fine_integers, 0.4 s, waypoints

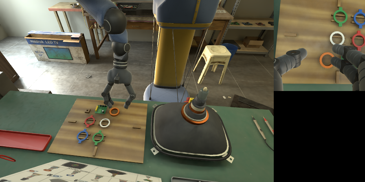R 782 -357 109, 40 -6 -92, -1 -100 6, 51, tips 0 -38 176, 15 36 178, -15 36 178. Base. Camera 1207 -216 625, -71 -9 -70, -11 99 -1
78227,-35700,10850,30202,-44,6270,5143,0,-3781,17641,1517,3609,17765,-1517,3615,17803,0,0,0

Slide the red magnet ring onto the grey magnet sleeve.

83471,-49950,6242,31385,-96,-78,5149,0,-3790,17638,1517,3618,17758,-1517,3609,17795,-3,3,-3
